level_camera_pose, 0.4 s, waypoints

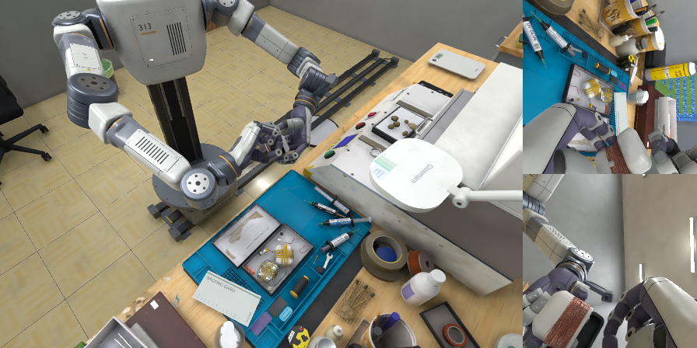R 58 462 469, 94 25 23, -3 -61 80, 0, tips 17 40 106, 20 50 108, 7 45 63, -10 43 56, -22 41 51. L 40 509 494, -83 3 -56, -44 -65 62, 41, tips 16 -18 124, 24 -74 126, 6 -75 126, -10 -43 56, -22 -42 51. Camera 731, 1 78 63, 100 -1 0
R514615367594525523497439580000t500500500i500500500m500500500r500500500l500500500 L510627374417503444456435562041t500500500i500500500m500500500r500500500l500500500

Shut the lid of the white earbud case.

R512615365593528524497441580000t501502499i500499499m500500502r500499501l501500501 L509626374412544482455435561026t503471492i499516497m500513496r500501500l501501500
